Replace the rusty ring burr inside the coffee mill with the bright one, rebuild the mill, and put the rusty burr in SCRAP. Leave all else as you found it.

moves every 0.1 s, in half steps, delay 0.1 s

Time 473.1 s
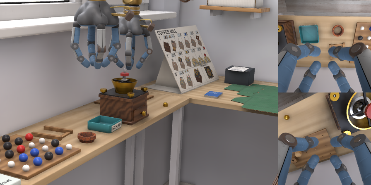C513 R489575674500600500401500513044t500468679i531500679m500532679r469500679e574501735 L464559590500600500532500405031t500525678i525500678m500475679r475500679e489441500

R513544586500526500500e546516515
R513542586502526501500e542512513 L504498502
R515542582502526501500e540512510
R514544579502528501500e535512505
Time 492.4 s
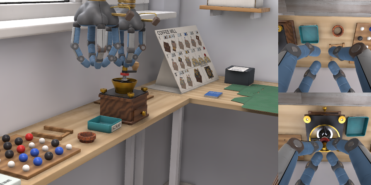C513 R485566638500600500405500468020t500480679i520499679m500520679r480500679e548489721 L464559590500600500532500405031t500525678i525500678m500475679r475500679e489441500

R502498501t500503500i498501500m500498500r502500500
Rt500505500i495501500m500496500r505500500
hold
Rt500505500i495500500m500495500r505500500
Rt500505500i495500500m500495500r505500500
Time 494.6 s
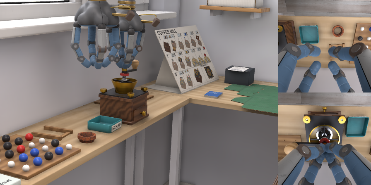C513 R485567638500600500405500468001t500491680i511502681m500512681r489501681e548490721 L464559590500600500532500405031t500525678i525500678m500475679r475500679e489442501

R504500502t500492499i505499498m500504498r495499498
R504500502t500483501i512499498m500512498r488499498
Rt500486500i512499499m500512500r488499499
hold
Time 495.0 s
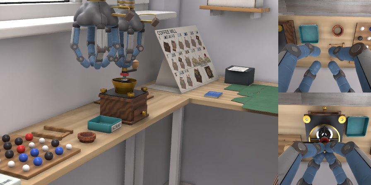C513 R484567638501600500405501468017t500480680i517500678m500517678r483500678e548489721 L464559590500600500532500405031t500525678i525500678m500475679r475500679e489441500

Rt500498499r495500501
hold
hold
R502510501
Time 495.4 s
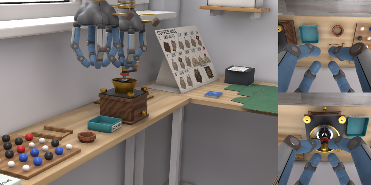C513 R485567638500600500405500468029t500476679i524500679m500524679r476500679e548489721 L464559590500600500532500405031t500525678i525500678m500475679r475500679e489441500

R502520501t500503500i498500500m500497500r503500500
R502516501t500505500i495500500m500494500r505500500
Rt500505500r506500500
Rt500505500i495500500m500494500r506500500
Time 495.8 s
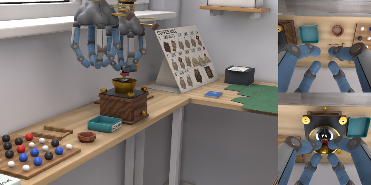C513 R484570638500600500405500468021t500480679i521500679m500520679r479500679e548490720 L464559590500600500532500405031t500525678i525500678m500475679r475500679e489441500

Rt500505500i495500500m500494500r506500500
Rt500505500i495500500m500494500r506500500
Rt500500499i495500500m500493499r504500499
Rt500503498i497500498m500495497r505500497
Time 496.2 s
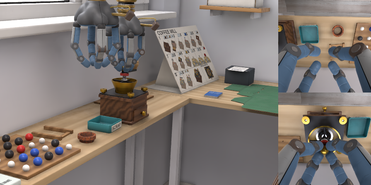C513 R484570638500600500405500468014t500482680i517500680m500516681r483500680e548490720 L464559590500600500532500405031t500525678i525500678m500475679r475500679e489441500

Rt500506497i493500496m500492495r508500495
Rt500507497i494501496
Rm500493496
Rt500505497
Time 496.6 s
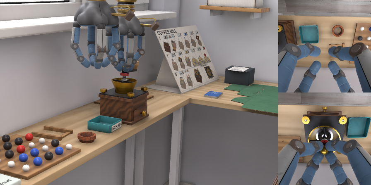C513 R484570638500600500405500468013t500483679i517500679m500515680r484500679e549490720 L464559590500600500532500405031t500525678i525500678m500475679r475500679e489441500

hold
Ri494500497
hold
hold
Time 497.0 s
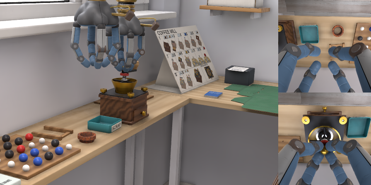C513 R484570638500600500405500468013t500483679i517500679m500515680r484500679e549490720 L464559590500600500532500405031t500525678i525500678m500475679r475500679e489441500

R504496500
R504492500
R502490501
R501488503
